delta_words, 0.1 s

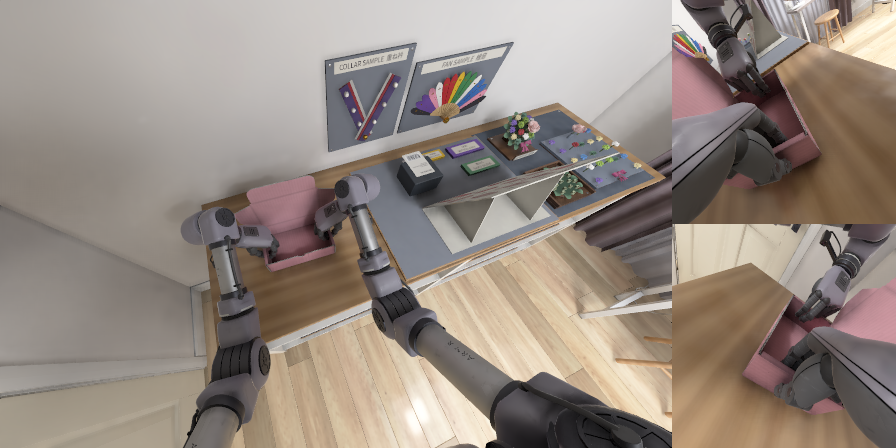R -22 675 334, 0 100 -3, -96 -1 -27, 3, tips 13 37 124, 21 55 123, 5 56 123, -12 43 56, -28 40 51. L -220 672 263, 0 100 -9, -92 -4 -38, 3, tips 10 -39 124, 21 -56 124, 5 -58 124, -12 -44 56, -28 -41 50. Base. Camera 1490, 0 87 49, 100 0 0

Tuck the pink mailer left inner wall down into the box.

R left 1 near 1 tipaway 0 close 3t505533484i499487494m500484491r500499501l500500500 L left 1 down 1 near 2 tipaway 8 tipright 5 close 3t508464481i499514494m500515492r500500500l500500500 B500500500
